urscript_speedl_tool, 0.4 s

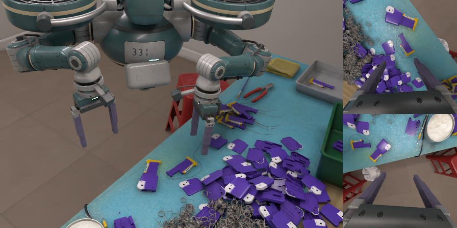R -161 612 720, 9 100 -2, -82 6 -57, 80. L 110 656 764, -4 100 -7, -27 6 96, 80. Camera 779, 3 59 80, 100 -5 0

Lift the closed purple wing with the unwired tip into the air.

speedl(in_tool([-0.002, 0.003, 0.037, 0.00, 0.00, 0.00]), a=5) # right
rq_move(0) # right
speedl(in_tool([-0.002, 0.002, 0.036, 0.00, 0.00, 0.00]), a=5) # left
rq_move(0) # left
